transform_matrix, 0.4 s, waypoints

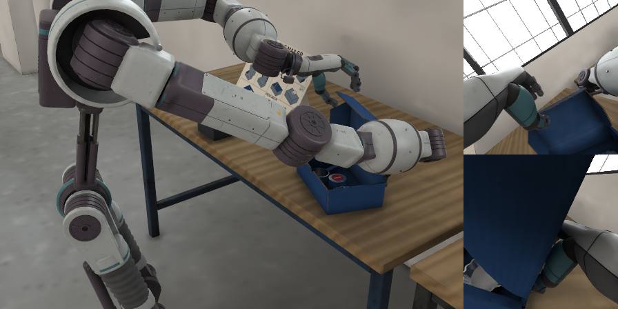R 783 -18 847, -26 26 -93, 9 97 24, 100, tips 21 -2 153, 30 118 155, 6 118 154. L 681 16 1116, 55 -1 -83, -83 2 -55, 54, tips 21 -21 153, 30 -95 154, 6 -95 155. Base. Camera -28 -1406 1741, 22 86 -47, 97 -26 -2
right matrix: -0.963 0.088 -0.256 0.783 0.020 0.966 0.256 -0.018 0.270 0.242 -0.932 0.847; gripper: 0.100; thumb: 0.021 -0.002 0.153; index: 0.030 0.118 0.155; middle: 0.006 0.118 0.154
left matrix: -0.022 -0.832 0.555 0.681 -1.000 0.017 -0.014 0.016 0.002 -0.555 -0.832 1.116; gripper: 0.054; thumb: 0.021 -0.021 0.153; index: 0.030 -0.095 0.154; middle: 0.006 -0.095 0.155
base: 0.000 0.000 0.000

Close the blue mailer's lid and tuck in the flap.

right matrix: -0.963 0.088 -0.256 0.784 0.020 0.966 0.256 -0.018 0.270 0.242 -0.932 0.847
left matrix: -0.022 -0.965 0.263 0.700 -1.000 0.021 -0.005 0.015 0.000 -0.263 -0.965 1.125; thumb: 0.021 -0.020 0.153; index: 0.030 -0.094 0.154
